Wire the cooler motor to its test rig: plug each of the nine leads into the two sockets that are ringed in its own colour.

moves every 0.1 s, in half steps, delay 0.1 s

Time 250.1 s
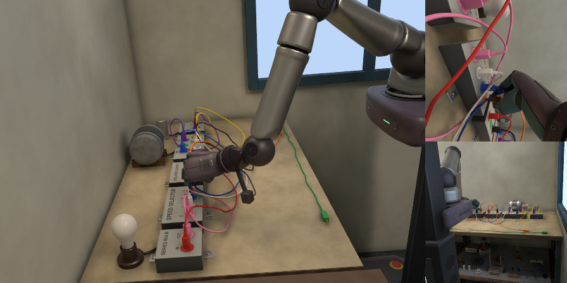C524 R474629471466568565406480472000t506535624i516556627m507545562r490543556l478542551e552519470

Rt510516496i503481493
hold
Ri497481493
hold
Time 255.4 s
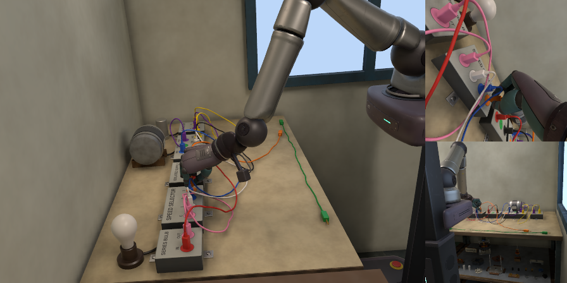C524 R474630471473585546404482477001t508534625i516556627m506545563r490543557l478542551e552513481

hold
R503506503
R503504503
hold
hold
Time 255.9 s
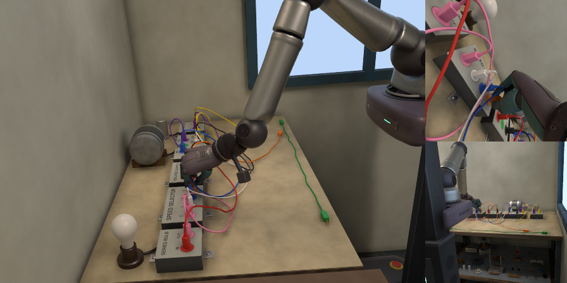C524 R474630471473585545404482477001t508534625i516556627m506545563r490543556l478542551e552513482

R502500501t508515496i503485495r500500501
R502496501t507507498i501494498m500499504r500499502l501498502
R500494503495498496500t507499499i500504499m500499509r500498505l501498505
R500488503492498493500t506496499i498507498m500500508r500498508l501498508
R499476507487498491500t505496500i498507498m500500506r500499508l500499506
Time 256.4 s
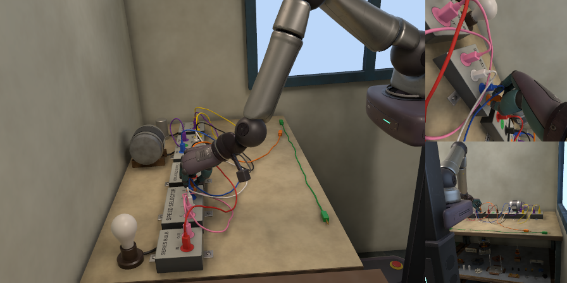C524 R474630472473585545404483477002t511533625i516558627m507544567r490541558l479540553e552513482

R499466510487498491500t503497500i499506498r500500507
R498460514485498490500t501499500i500503500m500500502r499500505l500500502
R498462514487498491500i500500501m500500501r500500501l500500501
R499472510490498494500t499500500r500500499
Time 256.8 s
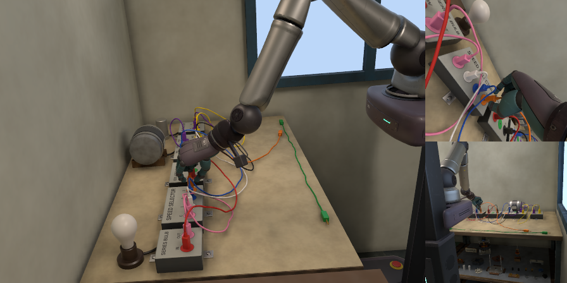C524 R474625473478590538404486477010t516530624i515565625m507544573r490540568l479539559e554509486

Rt499500500m500499501
hold
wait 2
R500498503t500504500i501494500
R499496504
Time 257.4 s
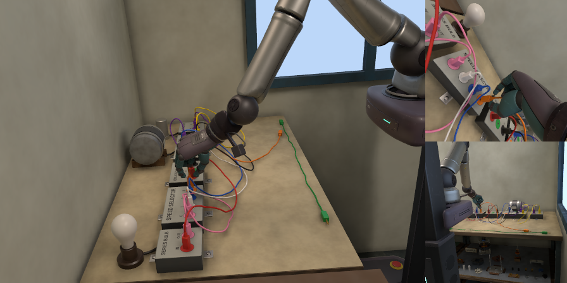C524 R474623473480592534404488476009t515530624i515564626m507543574r490540567l479539560e556506488

Rt500504500i501494500
R499498504t500504500
R500502503t500504500
R503506503t500506498i501492497m500500499r500500499l500500499
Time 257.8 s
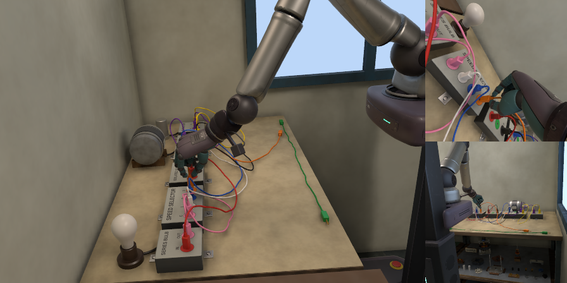C524 R473623474480592534404488476001t515534624i516557626m507543574r490540567l479539560e556505488

R504508501t500502500i500499500m499500500l501500500
R507512501
R509514502t500504499i500495498
R509516502t501512496i502486495m500500497r500500497l500500498
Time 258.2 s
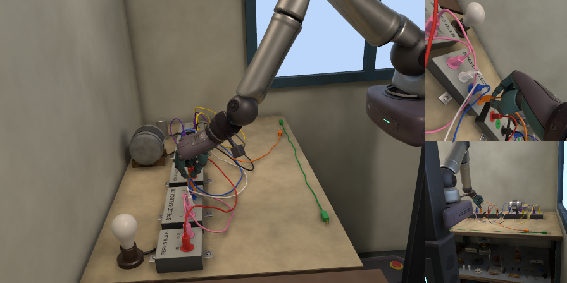C524 R473624474480592534404488476000t515537624i516557626m506543574r490540566l479539559e555506488

R510518504t502513495i502485494
R510520504498500499500t502511496i502487495m501500497r500500497l501500497
R509520502t503510497i502488496m501500497r500500497l501501497
R507520501m500500497r500500497
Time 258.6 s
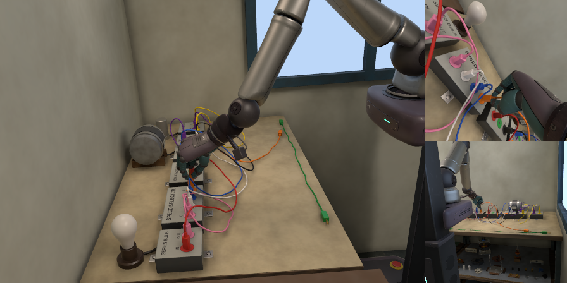C524 R474625474479592534404487476000t513538623i516556625m506543572r490540563l479539557e555507489

R509520502t503511497i502486495m500500497r500500497l500500498
Rt503510497i502487495m500500497r500500497l500500498
R504512501t503508498i502488496m500500497l500500498
R499506502t503506498i502491497m500500497r500501497l500501498
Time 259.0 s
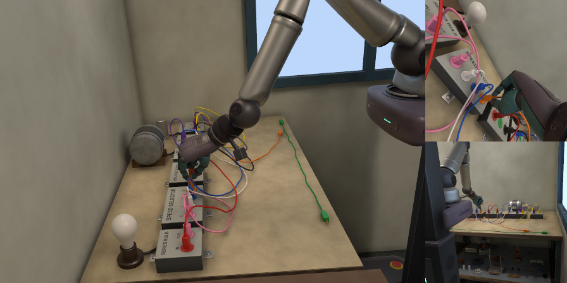C524 R474625473479592534404486477000t513539623i516556626m506544568r490540560l479539554e555507489

R497504500t502504499i501492498m500500497
Rt502503499i501494498m500501498r499501499l500501499
Ri501495498m500501500r499501500l500501500
Rt503503500i501497499m500500502r499501502l500500501
